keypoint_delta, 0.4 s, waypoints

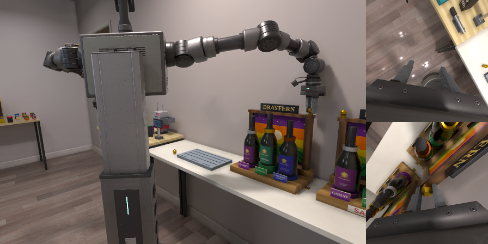R 611 175 1064, 0 100 0, -15 0 99, 27. L -552 234 1540, 3 94 34, 100 0 -8, 66. Base. Camera 542, -1 19 98, 100 4 0

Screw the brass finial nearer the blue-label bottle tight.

R500501500477501512523501489 L500500500 B500500500
